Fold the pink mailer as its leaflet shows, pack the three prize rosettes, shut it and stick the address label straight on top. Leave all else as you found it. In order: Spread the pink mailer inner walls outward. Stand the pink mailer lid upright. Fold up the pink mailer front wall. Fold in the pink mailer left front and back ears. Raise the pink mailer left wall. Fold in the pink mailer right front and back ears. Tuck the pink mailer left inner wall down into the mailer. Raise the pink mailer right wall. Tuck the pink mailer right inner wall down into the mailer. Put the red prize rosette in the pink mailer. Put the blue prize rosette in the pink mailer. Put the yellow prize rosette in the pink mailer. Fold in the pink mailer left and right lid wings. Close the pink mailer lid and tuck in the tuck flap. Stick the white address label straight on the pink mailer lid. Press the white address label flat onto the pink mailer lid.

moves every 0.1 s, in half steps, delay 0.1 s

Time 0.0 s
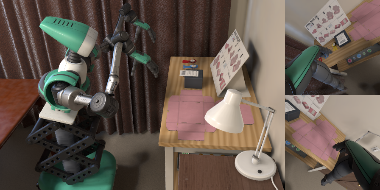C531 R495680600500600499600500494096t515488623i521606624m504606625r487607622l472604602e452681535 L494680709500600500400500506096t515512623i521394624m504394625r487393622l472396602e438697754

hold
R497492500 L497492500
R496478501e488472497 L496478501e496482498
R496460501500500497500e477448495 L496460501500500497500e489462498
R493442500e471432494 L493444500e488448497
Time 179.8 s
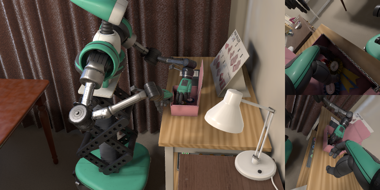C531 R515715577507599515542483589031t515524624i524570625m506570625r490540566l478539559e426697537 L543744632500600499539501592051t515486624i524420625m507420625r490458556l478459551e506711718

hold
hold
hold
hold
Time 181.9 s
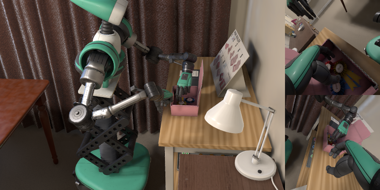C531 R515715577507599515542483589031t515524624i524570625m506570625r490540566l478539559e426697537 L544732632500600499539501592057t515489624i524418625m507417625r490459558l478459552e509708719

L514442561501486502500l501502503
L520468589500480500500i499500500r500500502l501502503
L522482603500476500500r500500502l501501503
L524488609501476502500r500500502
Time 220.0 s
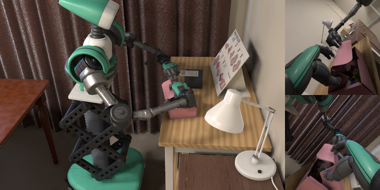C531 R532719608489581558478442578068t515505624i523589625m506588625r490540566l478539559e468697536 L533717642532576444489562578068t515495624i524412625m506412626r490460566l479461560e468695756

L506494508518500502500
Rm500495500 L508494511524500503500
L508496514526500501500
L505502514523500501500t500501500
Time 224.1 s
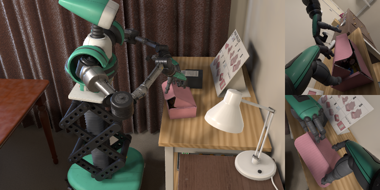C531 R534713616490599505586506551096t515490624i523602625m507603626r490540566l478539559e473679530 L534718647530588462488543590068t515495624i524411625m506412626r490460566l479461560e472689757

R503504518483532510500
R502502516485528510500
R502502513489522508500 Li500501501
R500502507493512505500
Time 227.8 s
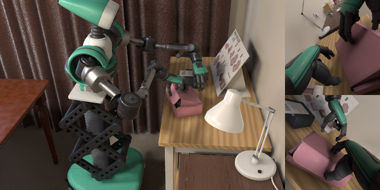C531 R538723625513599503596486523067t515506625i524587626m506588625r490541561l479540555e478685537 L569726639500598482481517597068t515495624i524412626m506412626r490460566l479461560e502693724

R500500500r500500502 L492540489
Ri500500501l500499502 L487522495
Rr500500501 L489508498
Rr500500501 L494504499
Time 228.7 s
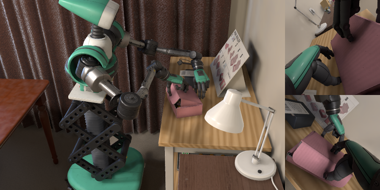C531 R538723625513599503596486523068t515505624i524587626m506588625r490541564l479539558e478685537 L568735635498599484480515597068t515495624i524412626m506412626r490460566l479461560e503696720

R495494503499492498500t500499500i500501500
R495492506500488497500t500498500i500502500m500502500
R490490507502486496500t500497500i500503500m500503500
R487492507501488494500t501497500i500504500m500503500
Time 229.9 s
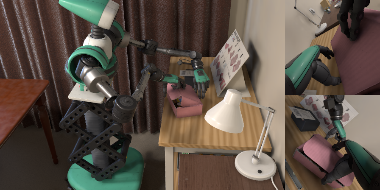C531 R533722627521597508591477534096t515490624i524605625m507603625r490540566l479539559e473685533 L568735635498599484480515597068t515495624i524412626m506412626r490460566l479461560e503696720

R503488505495500513500i500495501m500495500e523480511
R510488507494500516500t500502500i500499500m500499500
R516494508494500516500t500506502i500498501m500499501r500500499
R522502506499500508500t500508501i500496501m500497500r500501498l500500498
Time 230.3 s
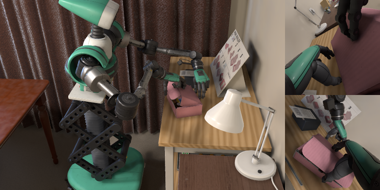C531 R534721627515599505593485534091t515494625i524601625m506600625r490540566l479539559e477683535 L568734635498599484480515597068t515495624i524412626m506412626r490460566l479461560e503696720

R522508504500500500500r500500498
R522516504501500494500r500501498l501501498
R524520503
R527522503t499507501r499501499
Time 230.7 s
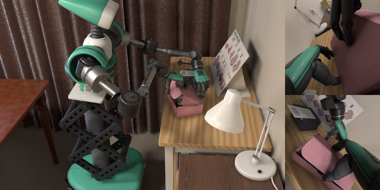C531 R538721628513599505593486534088t516496625i524600626m507598625r491540563l479539557e479683537 L568734635498599484480515597068t515495624i523412626m506412626r490460566l479461560e503696720

R527520503500500503500i500498501m500500501r499500499l500500499
R526520501499500506500t498508501l500500499 Li502500499
R521516502r500501500l500500499 Li502501499
R513510501t497511502m500499500r500500499l500501498
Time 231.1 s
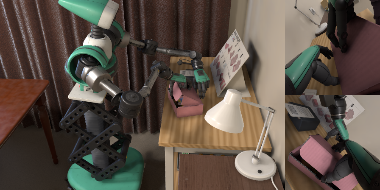C531 R542724629513599505593486534090t517494624i524600626m507598626r490541560l479540556e480684539 L568734635498599484480515597068t515495624i523411625m506412626r490460566l479461560e503696720

Rt497512502i500496501m500497500r500500499
Rr500500499l500500498
Rt497508501 Li502501501
Rt498503500i500497500m500499500l501500500
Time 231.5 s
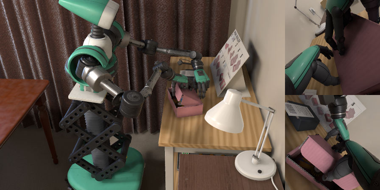C531 R544725629512599505593487534084t515499626i524600626m507597626r490542559l478541554e481684540 L568735635498599484480515597068t515495624i523412625m506412626r490460566l479461560e503696720

Rr500500501
hold
R502506499498500504500t499505500m500499500l500500501
hold
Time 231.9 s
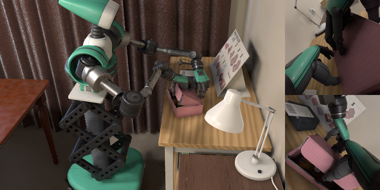C531 R544725629512599505593487534084t515499625i524599626m507597625r490542559l479541554e481684540 L568734635498599484480515597068t515495624i524412626m506412626r490460566l479461560e503696720

R502510499498502504500l500500499
R502512499496502505500t498503500i500498500r500500499
R502514499496502508500t499502500i500499500m500500501l501500500
R500516497496502508500t499501500r500500501
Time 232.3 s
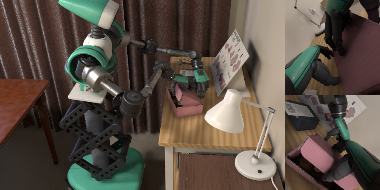C531 R544725629511599504594488533085t515498625i524599626m507597625r490542559l478541553e482684541 L568734635498599484480515597068t515495624i524412626m506412626r490460566l479461560e503696720

R498516497497502510500t499501500i500499500r500499502l500499502
R496518498495502511500t499501500m500499500r500499503l500499502
R499516498495500511500i500499500l500499502 Li501501500
R499514498495500511500i499500500r500500502l501500502
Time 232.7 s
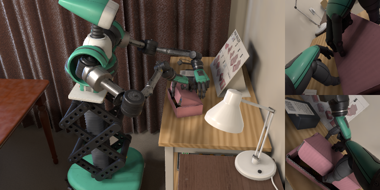C531 R544726629508600503594492532089t514495624i524600625m507600625r490541561l478540555e482684542 L568734635498599484480515597068t515495624i524412626m506412626r490460566l479461560e503696720

R498514497497500512500t501502501i499499501r500500502
R499516498495500513500l500500501
R499516498495500513500m500498501l500500501
R499516498495500513500t500506501m500497501
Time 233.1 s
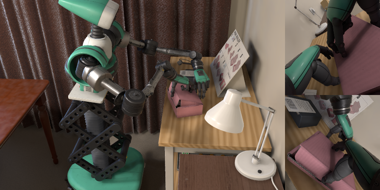C531 R544727629502600501594497533092t515493624i524600626m507600624r490541563l479540557e483684543 L568734635498599484480515597068t515495624i524412626m506412626r490460566l479461560e503696720

R499518498494500516500t500509501i500497500m500496501r500500499l500500499
R500516500493500515500t500509501i500496500m500495501r500500497l501500498 Li500500499
R499514498495500513500t500507501i500498500l501501498
R499518498495500513500t499505501m500497502r500500497l501501498
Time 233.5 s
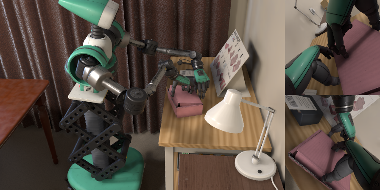C531 R544728629496600499594504533087t516496624i524598626m507599624r490541562l479539557e485683545 L568734635498599484480515597068t515495624i524412625m506412626r490460566l479461560e503696720

R499520498495500513500t499504501i500500501r500501498l500501498 Li501500500
Rt499502500m500498501r500501500l500500499
R499510498499500508500t500496499i500500499m499499500r500499503l500499503 Li501500501
Ri500500499r500499503l500499503
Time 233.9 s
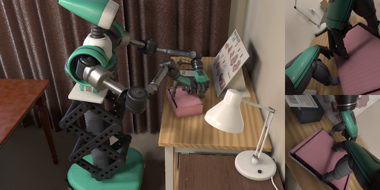C531 R544729629492600497594509533083t515500625i524598626m507598625r490542560l479541554e486683546 L568735635498599484480515597068t515495624i523412625m506412626r490460566l479461560e503696720

R500500500499500498500
Rm500500501r500500502l500500502 Li501501500
Rt500499500m500500501
R499500498501500502500r500500502l500500502
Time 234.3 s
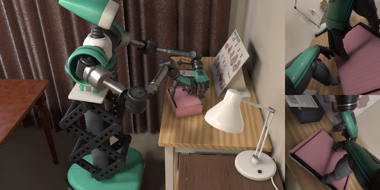C531 R544729629493600496594508533087t515496624i524598625m506598625r490541563l479539557e486683546 L568735635498599484480515597068t515495624i524412626m506412626r490460566l479461560e503696720

Rr500500502
hold
R497504500501502504500
R496506501500502507500 Li499500500
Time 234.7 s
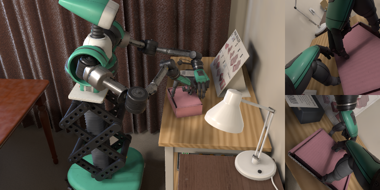C531 R544729629492600497594509533088t515495624i524598625m506599625r490541566l478539559e486683546 L568734635498599484480515597067t515495624i524412625m506412626r490460566l479461560e503696720

hold
hold
hold
R492498499500500500500m501497501
R484490499499500496500
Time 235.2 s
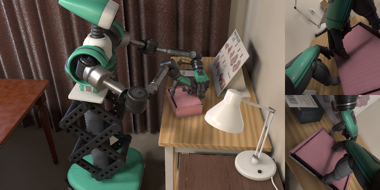C531 R543729629490599497594510532089t515495624i524598625m506600625r490541566l478539559e486683546 L568734635498599484480515597068t515495624i523412625m506412626r490460566l479461560e503696720

R474490501502500486500
R466498504507500475500m500501500
R464510504509500471500
R469514508511500470500
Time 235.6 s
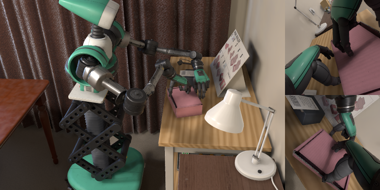C531 R539728630500600499595501532088t515495624i524598625m507597626r490541566l478539559e483684543 L568735635498599484480515597068t515495624i523412625m506412626r490460566l479461560e503696720

R480516510511500470500
R490516510511500470500
R502514506508500477500
R509508506504500485500
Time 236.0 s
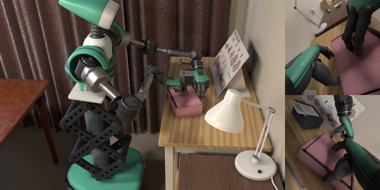C531 R536731632520598506592479532088t515495624i524598625m507598626r490541566l478539559e477690539 L568734635498599484480515597068t515495624i523412625m506412626r490460566l479461560e503696720

R514506502501500492500 L500500500
R512504503502502496500
R511502505502506499500e509500509 L500500497500504500500
R506498508500510500500 L503500493500510500500
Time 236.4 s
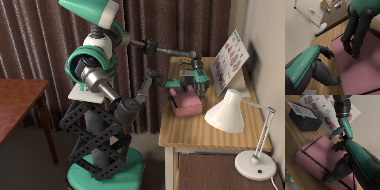C531 R538732633528596509591471531088t515495624i524598625m507598626r490541566l478539559e476692539 L568735635498599484480515597068t515495624i523412625m506412626r490460566l479461560e503696720

R504498509500516500500 L504498492500516500500
R504500509500520500500 L506500491500520500500
R505500511500520500500t500501500 L505500489500522500500i501499500
R505498511500520500500 L503498488500522500500
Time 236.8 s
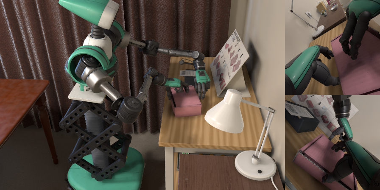C531 R539732634528596506593471522089t515494624i524598625m507598626r490541566l478539559e478694543 L569735634497599485490515598067t515495624i523412625m506412626r490460566l479461560e505695716

R505498511500522500500t500502500 L503498488500520500500
R505500511500522500500t500503501 L505500489500520500500
R505500511500518500500 L503500490500518500500
R503500508500514500500 L501498492500514500500
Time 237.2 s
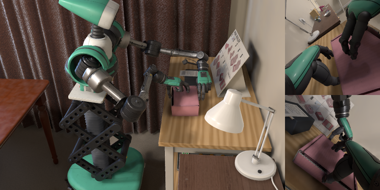C531 R540732636529596502595471508089t515494624i524598625m507598626r490541566l478539559e482697550 L570735632494599485504515599068t515495624i524411625m506412626r490460566l479461560e508693709

L499498496500508500500
L499500498500504500500i501501500
hold
Rt500503500
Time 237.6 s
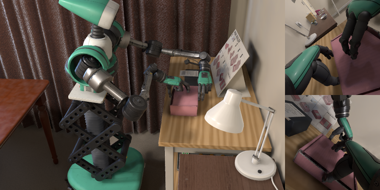C531 R541732637529596500596471502088t515495625i524598625m507598626r490541566l478539559e483698553 L570735631493599486511515598068t515495624i524411625m506412626r490460566l479461560e509691705

hold
R494492499t499500500i500494500m500495500 L504490499t500494500i500506500m500506500
R483480500t499499500i500488500m500490499 L514478500t500488500i500511500m500511500
R480464492498498501500i500488500m500489500e502484486 L520454510t500488500i500512500m500512500
R485450479498492501500i500488500m500488500e499470471 L515428528499496498500t500489500i500512500m500512500
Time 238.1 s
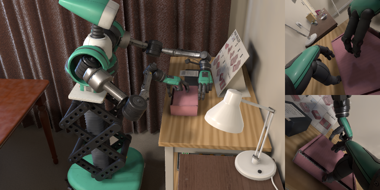C531 R540730637529596500596471502082t515495624i524592625m507593625r490541566l478539559e483698553 L571733631493599486511515598056t515489624i524418625m506418626r490460566l479461560e510690704

R498450470497482502500i500488500m500488500 L503422549496488498500t500491500i500505500m500506500
R506464474496472505500i500488500m500488500 L485440562492480499500t500498500i500505500m500505500
R512478479495466506500i500489500m500488500 L471464573489472498500t500497500i500503500
R516486484495464506500t500508501i500499500m500499500 L464478577488464497500m500503499e438526623
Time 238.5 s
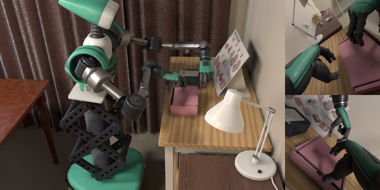C531 R538722632527596502595473513067t515494624i524576625m507578625r490541566l478539559e481691545 L572720639496598482504518598034t515478624i524428625m506429626r490460566l479461560e508688714

R517488486495462506500t501523501i499495499m499495498r500500498l501500498 L459484581486462498500t500490498i499505499m500505498r500499498l500499498
R516490484495462506500t500504500i500498500m500496500r500499500l501500500 L458484579486462498500t500499500i500501500m500501500r500499500l500499500
R516490484495462506500t500502499r500500501 L458484579486464498500i500499500m500498500r500500501
R517494486495462506500t500502499 L459484576485464496500m500497501l500500501
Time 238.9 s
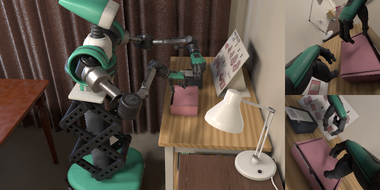C531 R541720629522598504590478538046t515509625i523569625m506570624r490540565l479539558e478686538 L565716654504596473480527594024t515472624i523433625m506433624r490459565l479461559e494692738

R518494487495462506500t500509499 L459486576485462496500
R520494486496460508500t500512500 L460488578486462498500
R518494487496460508500t500514500 L461490577486464498500
R517494486495460506500t501511499i499494499m500495498r500500499 L460494575486464498500
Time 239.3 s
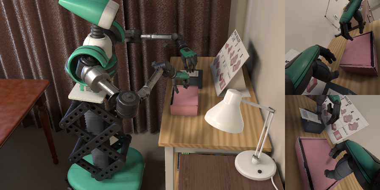C531 R545719627516599505577485562040t515514624i524569625m507569625r490540566l479539559e477681535 L557713670515593466457537582030t515476624i524431625m506430625r490460566l479461560e475687756

R515494487495462506500t502523495i499487497m499488496r500500497l500500498e511476502 L461496570486464498500
R515494487495464506500t500502500i500501500m500502500r499500500l500499500 L463498561488468497500
R515494490495466506500t499497501m500506502r500500501 L469500559489470495500e448372513
R513496491496470505500l500500501 L476504559490470497500e443428506
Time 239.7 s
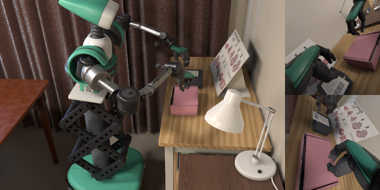C531 R548718624510599504559491580014t516533622i523561624m506562623r490540565l479539558e479676535 L550712683525589461439545565030t515476624i524430625m506430625r490460566l479461560e459662767

R511494492496474505500 L479502557490472497500e440478506
R510500493496476505500 L476510552490476500500e442504505
R514490492497476502500 L477502551490476497500e432510504
R510500490495474503500 L472508550492474499500e431524503
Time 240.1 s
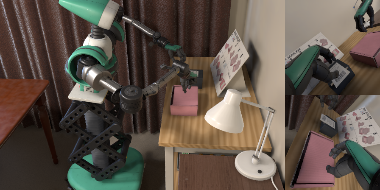C531 R550717622505600503543495590028t515525624i524568625m506569625r490540566l479539559e482676537 L546712694534586462429551549030t515476624i524430625m506430625r490460566l479461560e447653769

R510498490496474505500 L470508551490474500500
R511494492496474505500 L467508558489470498500
R510496493496478505500 L465510564486466498500
R505498497497486502500 L466508559488468497500
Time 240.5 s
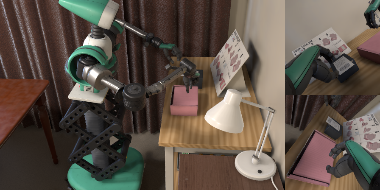C531 R552716620502600501526498597028t515525624i524569625m506569625r490540566l479539559e485676541 L540713705543583463422554532030t515476624i524430625m506430625r490460566l479461560e431658768

L472506547490476497500
L484504526494486499500
hold
L500500500
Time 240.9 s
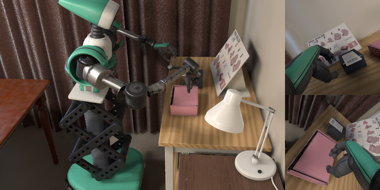C531 R553716619501600500520500598028t515525624i524569625m506569625r490540566l479539559e486675543 L535714715551579466419558513030t515476624i524430625m506430625r490460566l479461560e417665765

hold
R500500500
hold
B500499500
B502490500
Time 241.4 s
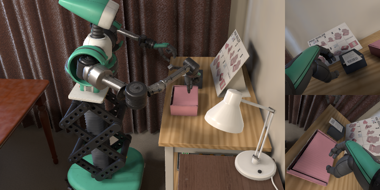C531 R553716619501600500520500598028t515525624i524569625m506569625r490540566l479539559e486675543 L535714715551579466419557513030t515476624i524430625m506430625r490460566l479461560e417665765

B504476499
B506462498
B506458498
B506464498
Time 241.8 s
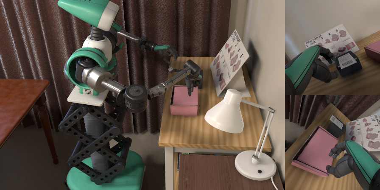C531 R553716609501600500520500598028t515525624i524569625m506569625r490540566l479539559e487675535 L536714704550579465419557513030t515476624i524430625m506430625r490460566l479461560e418665756

B503479499
hold
hold
hold
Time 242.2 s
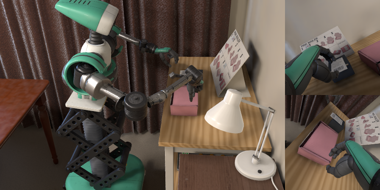C531 R554716600501600500520500598028t515525624i524569625m506569625r490540566l479539559e486676524 L536714696550579466419557514030t515476624i524430625m506430625r490460566l479461560e418664746

hold
hold
hold
hold
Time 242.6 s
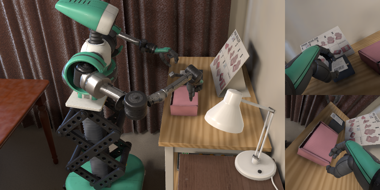C531 R554716600501600500520500598028t515525624i524569625m506569625r490540566l479539559e486675525 L536714695550579466419557514030t515476624i524430625m506430625r490460566l479461560e418665746

hold
hold
hold
L509516513504492499500
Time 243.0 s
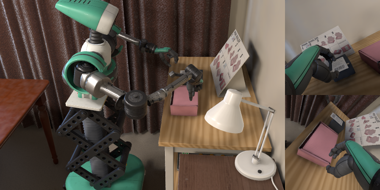C531 R553716601501600500520500598028t515525624i524569625m506569625r490540566l479539559e486675525 L536714696550579465419557513030t515476624i524430625m506430625r490460566l479461560e418664746

L519534530508482497500e515516504
L529552548513474493500e527520507
L533558553513472491500e540514511
L532554548513474483500e543520511
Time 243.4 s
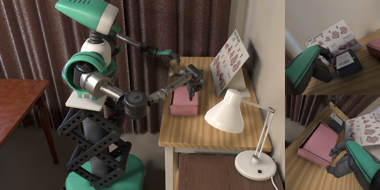C531 R553716601501600500520500598028t515525624i524569625m506569625r490540566l479539559e486675525 L541722703556579477419559507030t515476624i524430625m506430625r490460566l479461560e421667747

Re501502502 L530542538511478475500e546520509
L522528521510488469500e545514507
L512516503504498465500e553502509
L501506487500508466500e557492508
